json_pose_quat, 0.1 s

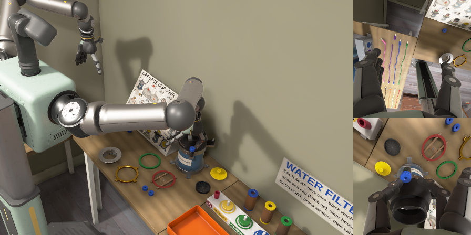R 505 -410 202, 1 1 -100, -58 82 0, 31, tips 0 -29 146, 23 102 130, 0 20 146, -23 100 132. L 477 236 348, 0 0 -100, 0 -100 0, 126, tips 0 76 145, 23 -74 147, 0 -74 147, -23 -74 147. Base. Camera -438 -1032 1201, 64 48 -60, 64 -76 7
{"right": {"position": [0.505, -0.410, 0.202], "rotation": [0.007, -0.303, 0.953, 0.003], "gripper": 0.031, "thumb": [0.000, -0.029, 0.146], "index": [0.023, 0.102, 0.130], "middle": [0.000, 0.020, 0.146], "ring": [-0.023, 0.100, 0.132]}, "left": {"position": [0.477, 0.236, 0.348], "rotation": [0.002, 1.000, 0.000, -0.002], "gripper": 0.126, "thumb": [0.000, 0.076, 0.145], "index": [0.023, -0.074, 0.147], "middle": [0.000, -0.074, 0.147], "ring": [-0.023, -0.074, 0.147]}, "base": [0.000, 0.000, 0.000]}

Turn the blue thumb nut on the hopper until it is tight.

{"right": {"position": [0.491, -0.418, 0.201], "rotation": [0.003, -0.301, 0.953, 0.005], "gripper": 0.019, "thumb": [0.000, -0.023, 0.145], "index": [0.023, 0.103, 0.129], "middle": [0.000, 0.022, 0.146], "ring": [-0.023, 0.103, 0.128]}, "base": [0.000, 0.000, -0.001]}
